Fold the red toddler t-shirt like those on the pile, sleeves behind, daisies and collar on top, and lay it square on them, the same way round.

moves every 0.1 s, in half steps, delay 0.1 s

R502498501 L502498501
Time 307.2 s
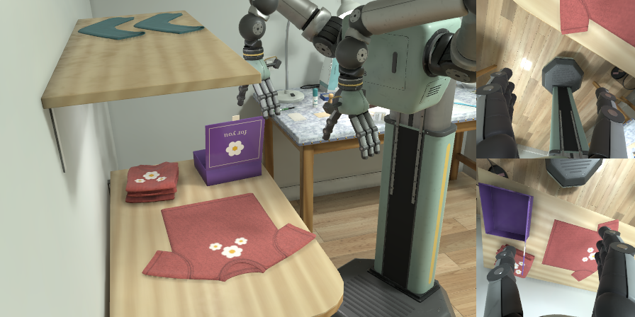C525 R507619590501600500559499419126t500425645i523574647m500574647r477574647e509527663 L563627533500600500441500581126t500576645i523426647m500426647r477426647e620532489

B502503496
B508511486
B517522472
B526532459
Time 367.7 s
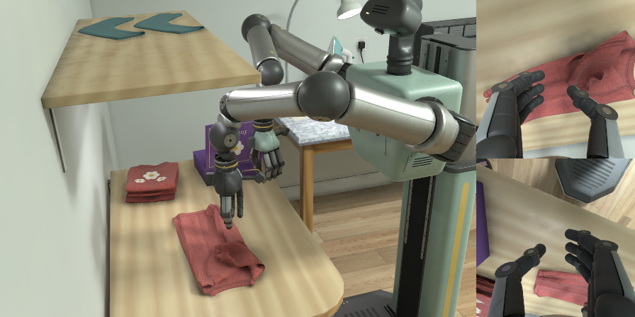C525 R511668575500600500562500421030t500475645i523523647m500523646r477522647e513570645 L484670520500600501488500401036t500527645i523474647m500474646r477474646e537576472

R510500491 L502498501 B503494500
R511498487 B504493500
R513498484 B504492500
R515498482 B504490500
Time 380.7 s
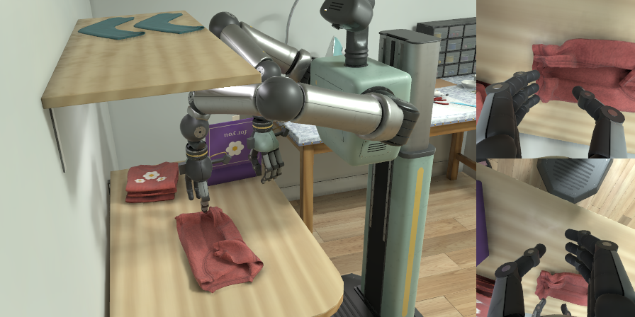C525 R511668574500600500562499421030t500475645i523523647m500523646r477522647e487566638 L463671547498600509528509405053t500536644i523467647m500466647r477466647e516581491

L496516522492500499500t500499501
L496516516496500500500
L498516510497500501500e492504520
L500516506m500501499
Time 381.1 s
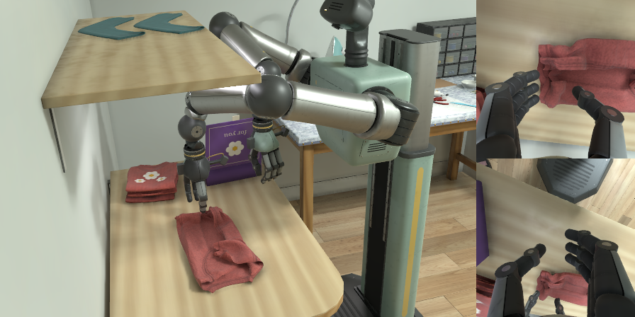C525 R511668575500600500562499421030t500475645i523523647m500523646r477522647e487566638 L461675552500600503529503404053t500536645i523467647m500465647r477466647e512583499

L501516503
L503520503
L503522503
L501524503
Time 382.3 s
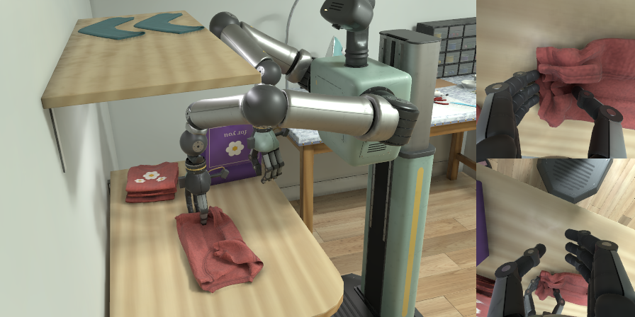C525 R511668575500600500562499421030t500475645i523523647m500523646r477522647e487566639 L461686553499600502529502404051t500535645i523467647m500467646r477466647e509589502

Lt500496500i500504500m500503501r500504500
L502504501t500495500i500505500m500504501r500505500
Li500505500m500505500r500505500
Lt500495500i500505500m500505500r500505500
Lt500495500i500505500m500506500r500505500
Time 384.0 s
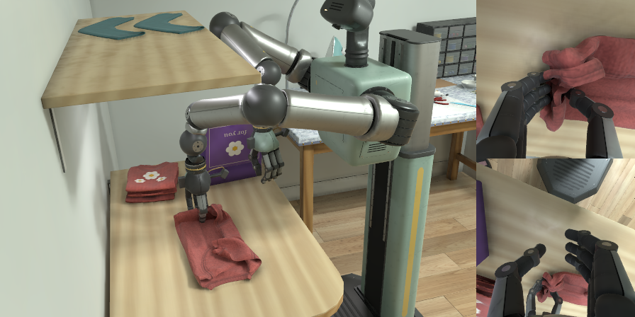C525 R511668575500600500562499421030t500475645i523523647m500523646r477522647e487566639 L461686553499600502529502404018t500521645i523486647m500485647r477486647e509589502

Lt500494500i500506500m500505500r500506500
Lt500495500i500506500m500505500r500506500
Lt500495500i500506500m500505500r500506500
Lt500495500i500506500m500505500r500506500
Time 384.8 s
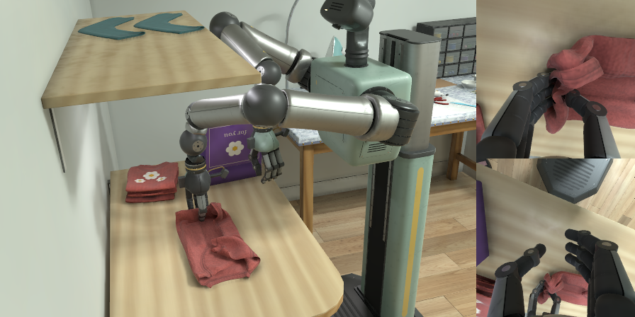C525 R511668575500600500562499421030t500475645i523523647m500523646r477522647e487566639 L461686553499600502529503404003t500515646i523499647m500494648r477498647e509589502

Lt500485494i500507497m500507497r500507497
Lt500477489i500510494m500511494r500511494
Lt500475488i500511495m500512494r500512494
Lt500477488i500508496m500513494
Li500504498r500507496
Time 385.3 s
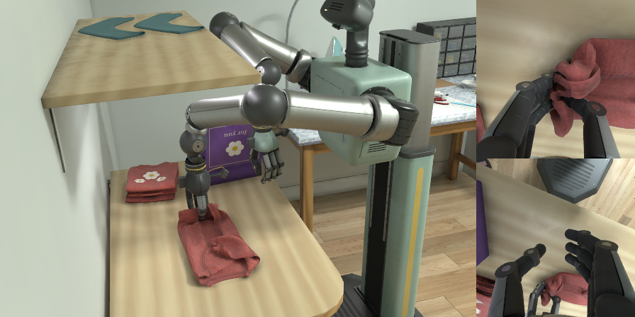C525 R511668575500600500562499421030t500475645i523523647m500523646r477522647e487566639 L461686553499600502529503404001t500511645i523506643m500493647r477503645e509589502

hold
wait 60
L504498500
L504492500
L503482499
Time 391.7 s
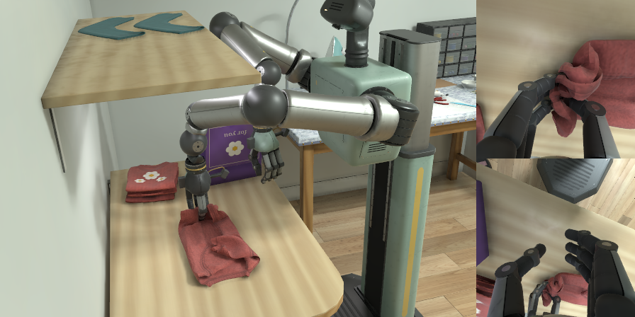C525 R511668575500600500562499421030t500475645i523523647m500523646r477522647e487566639 L461686553499600503529503404001t500510644i523509642m500492647r477505644e509589501

L503474499502500501500
L503470499
L503470499502500501500
L503472499
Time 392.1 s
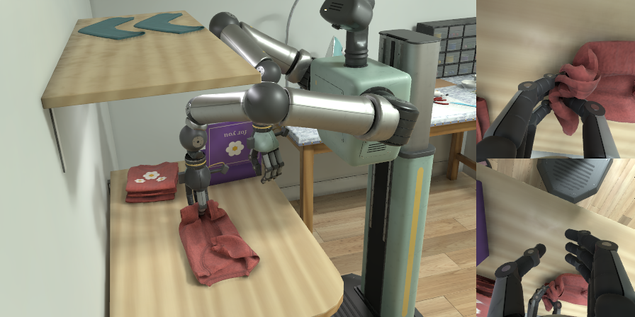C525 R511668575500600500562499421030t500475645i523523647m500523646r477522647e487566639 L461682553499600503528504404000t500509644i523509642m500491648r477505643e511586500

L503474497503500499500
L504476495504500500500
L506476491506500502500
L508476486507500503500e516488470
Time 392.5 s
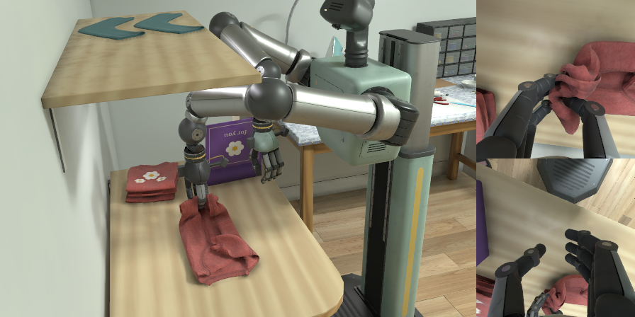C525 R511668575500600500562499421030t500475645i523523647m500523646r477522647e487566639 L461676552499600506528506404000t500509644i523509642m500491648r477505643e512584498

L508476480510498502500e519490462
L509478478512498503500
L509480476512500503500
L510480474512500503500
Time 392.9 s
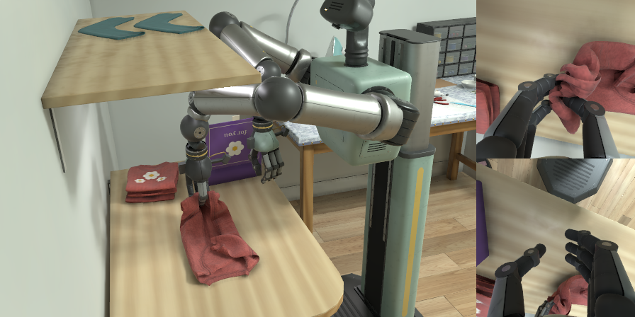C525 R511668575500600500562499421030t500475645i523523647m500523646r477522647e487566638 L463671548497599513529513405000t500509644i523509642m500491648r477505643e517582489

L509480476513500501500
L509482478512500503500
L508484480512500503500
L508488484508500501500
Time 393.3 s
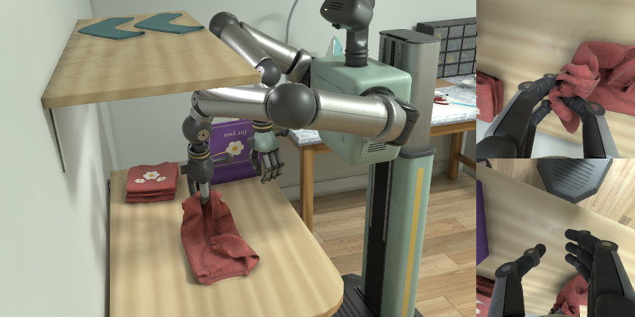C525 R511668574500600500562499421030t500475645i523523647m500523646r477522647e487566638 L464667543495597522528523407000t500509644i523509642m500491648r477505643e523583479

L506490490506500500500
L504494495
hold
hold
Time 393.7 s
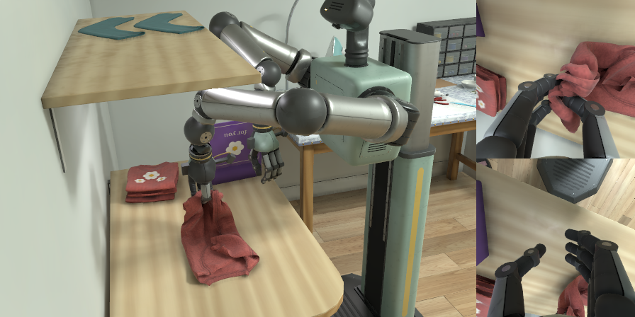C525 R511668574500600500562499421030t500475645i523523647m500523646r477522647e487566638 L465665540494596527528528408000t500509644i523509642m500491648r477505643e526583474

hold
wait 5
L501498503499500502500
hold
hold
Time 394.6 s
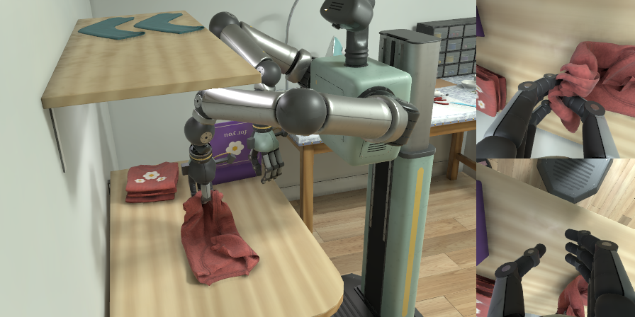C525 R511668574500600500562499421030t500475645i523523647m500523646r477522647e487566638 L465665541494596527528528408000t500509644i523509642m500491648r477505643e526583474

hold
L505498493502500501500
L506498485506500500500
L507500481510500502500
L509500478512502503500
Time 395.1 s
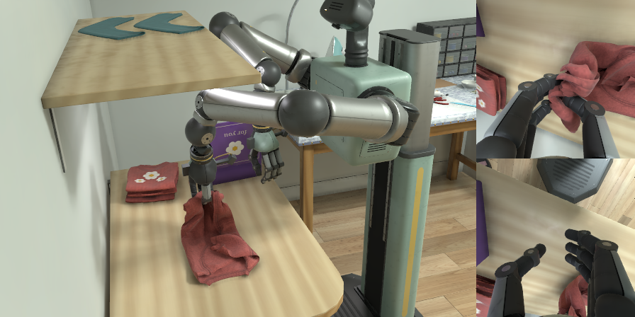C525 R511668575500600500562499421030t500475645i523523647m500523646r477522647e487566638 L466665539494596529528530409000t500509644i523509642m500491648r477505643e528584472

L510500474514502503500
L511500472514500503500
L511500472516500504500
L512500470516502504500e538518463
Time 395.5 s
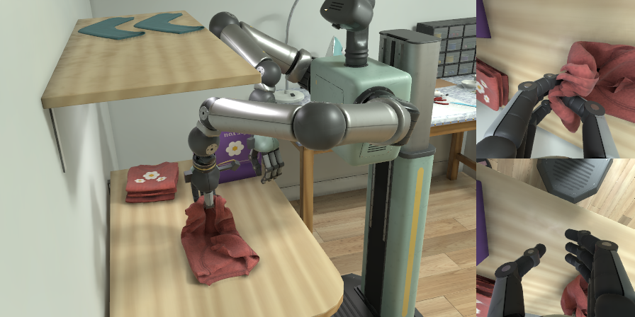C525 R511668574500600500562499421030t500475645i523523647m500523646r477522647e487566638 L467665533492592538527539412000t500509644i523509642m500490648r477505643e534588463

L512500470516502504500e539514466
L511500472516500504500
L511502472514500503500
L510502474514500503500
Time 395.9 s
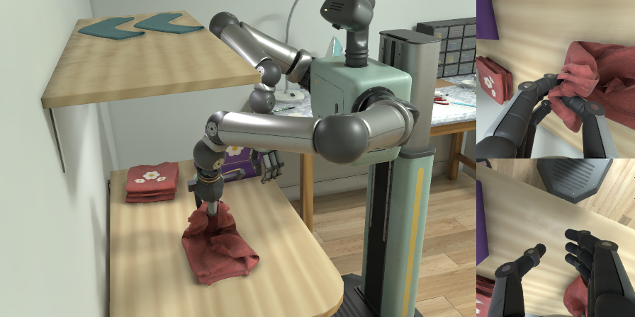C525 R511668574500600500562499421030t500475645i523523647m500523646r477522647e487566639 L470666527489586549524551417000t500508644i523509642m500490648r477505643e544592455

L509502476514500503500
L510506474514500503500
L508508473514500503500
L510512474514500503500
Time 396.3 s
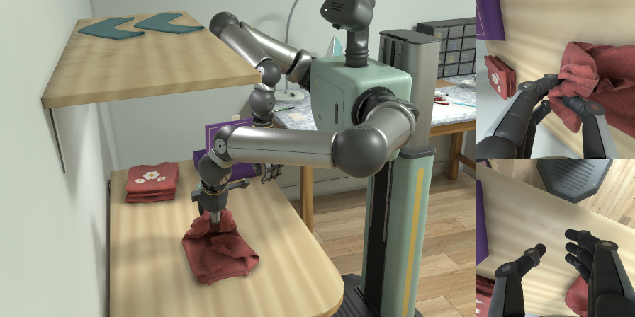C525 R511668574500600500562499421030t500475645i523523647m500523646r477522647e487566639 L471667521487580558523560423000t500508644i523509642m500490648r477505644e551597450

L509514476514500503500
L509516476514500503500
L509516476514500503500t500482490
L511516477514500503500
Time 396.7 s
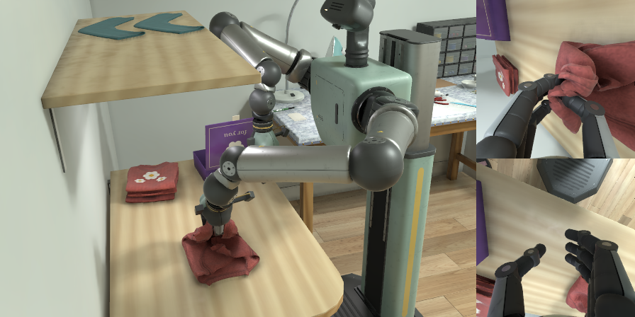C525 R511668574500600500562499421030t500475645i523523647m500523646r477522647e487566639 L473670515485573566521568430000t500508644i523509642m500490648r477505644e557602446

L508514480512500503500
L507512483510500502500
L506508490508500501500
L506506491
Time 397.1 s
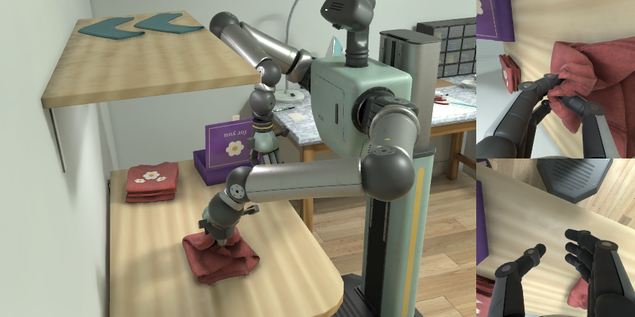C525 R511668574500600500562499421030t500475645i523523647m500523646r477522647e487566639 L475673510484566573519575437000t500508644i523509642m500490648r477505644e562606444

L503502497502500501500
hold
hold
hold
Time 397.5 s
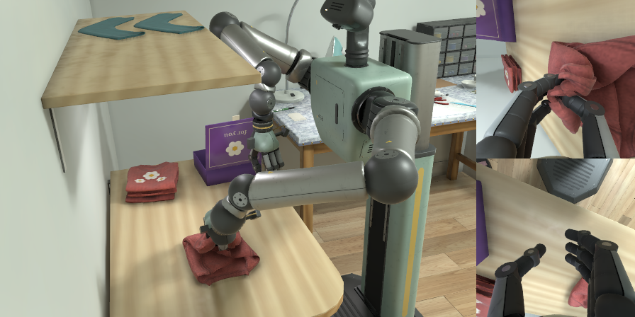C525 R511668574500600500562499421030t500475645i523523647m500523646r477522647e487566639 L475674509483564575519576438000t500508644i523509642m500490648r477505644e563607444

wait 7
Lt500488494i500495502m500511495r500499500
Lt500505499i500482504m500497498r500483503
Lt500519501i500468504m500485498r500476502
Lt500523502i500474503m500483499r500471502
Lt500520502m500484500r500478501
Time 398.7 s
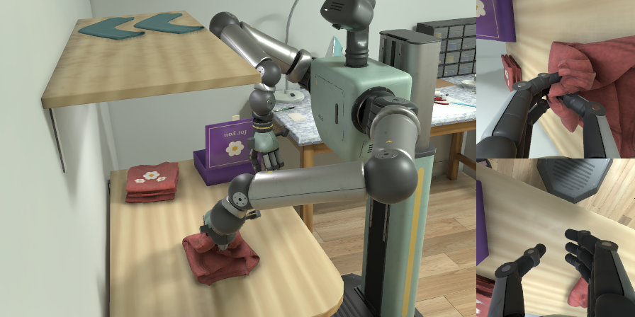C525 R511668574500600500562499421030t500475645i523523647m500523646r477522647e487566639 L475674509483564575519576438007t500511643i523495645m500487647r477493645e563607444

Lt500511501i500487501m500492500
Lt500504500
Lr500498500
hold
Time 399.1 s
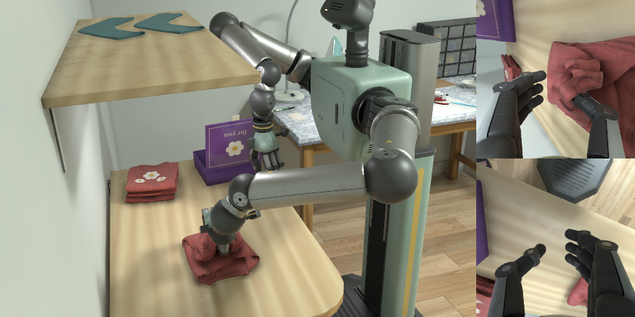C525 R511668574500600500562499421030t500475645i523523647m500523646r477522647e487566639 L475674509483564575519576438040t500530645i523475647m500472647r477472647e563607444

hold
L502498501
L502500501
L501500498
hold
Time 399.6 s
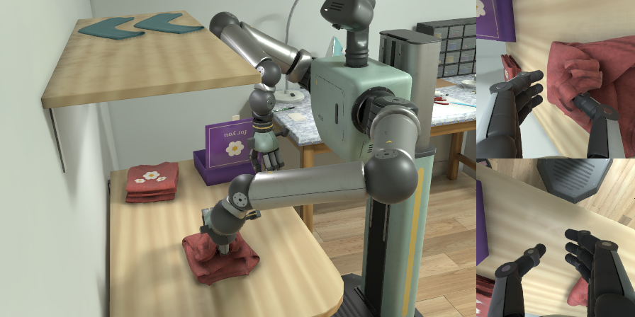C525 R511668574500600500562499421030t500475645i523523647m500523646r477522647e487566639 L475674509483564575519576438039t500529645i523472647m500472647r477472647e563607444

L503500499
L503500499
L503500497
L503500497
